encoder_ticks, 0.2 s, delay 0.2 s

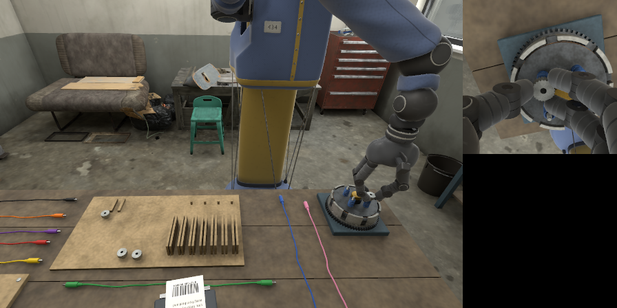R joints 110 -5 -126 90 -52 19 -69, 733 199 118, 1 1 -100, -26 -96 -1, 11, tips 0 -17 177, 15 17 178, -15 16 177. Torso joints 732. Base. Camera 1228 -190 579, -82 -1 -57, -2 100 1
3297,1988,615,3068,1458,2267,1260,11,0,-17,177,15,17,178,-15,16,177,732,0,0,2048

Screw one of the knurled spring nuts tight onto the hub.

3239,2021,699,3053,1354,2215,1760,0,0,-9,173,15,12,176,-15,11,176,733,0,0,2048
